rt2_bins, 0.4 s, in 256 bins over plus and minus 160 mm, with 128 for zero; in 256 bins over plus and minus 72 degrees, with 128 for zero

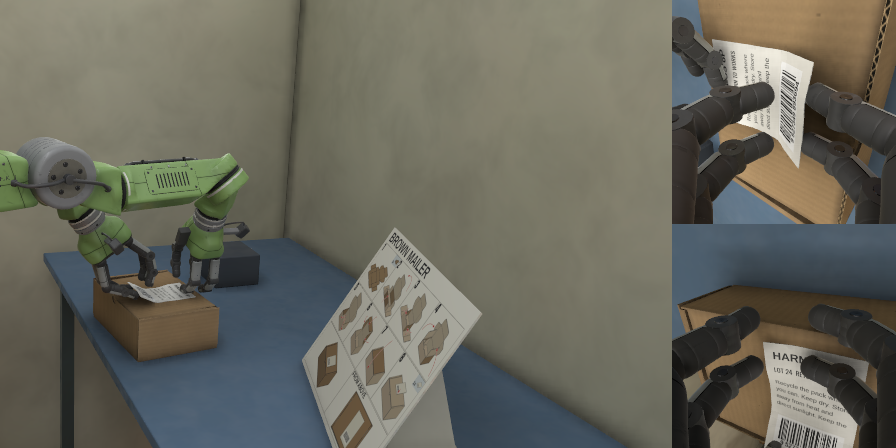R 603 -7 102, 0 45 -89, -1 -89 -45, 29, tips 18 -22 147, 18 23 147, -18 19 145, -18 -23 147. L 494 -19 109, 59 -1 -81, -81 0 -59, 18, tips 18 20 145, 18 -14 144, -18 -14 145, -18 18 146. Base. Camera -22 -1329 603, 57 78 -25, 82 -57 9

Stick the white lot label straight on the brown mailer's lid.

0 128 128 128 128 128 128 196 128 128 128 128 128 128 128 130 128 128 128 128 128 128 128 128 128 128 165 128 132 129 128 126 129 128 126 128 128 133 128 128 128 128
